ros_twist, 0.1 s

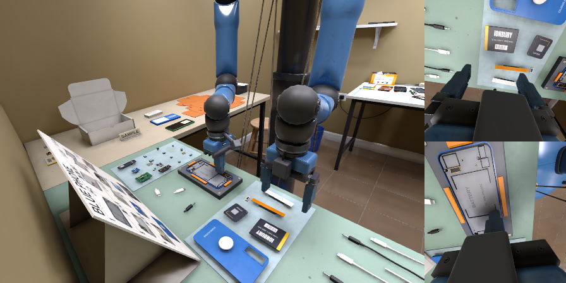R 410 26 838, 0 0 -100, -100 0 0, 0. L 451 282 901, 0 0 -100, 0 -100 0, 94. Base. Camera 834 442 1252, -61 -64 -46, -70 71 -6

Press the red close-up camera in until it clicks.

right_twist: {linear: {x: 0.000, y: 0.000, z: 0.000}, angular: {x: 0.00, y: 0.00, z: 0.00}}
right_gripper: {position: 0.000}
left_twist: {linear: {x: 0.000, y: 0.000, z: 0.000}, angular: {x: 0.00, y: 0.00, z: 0.00}}
left_gripper: {position: 0.094}
cmd_vel: {linear: {x: 0.000, y: 0.000}, angular: {z: 0.00}}
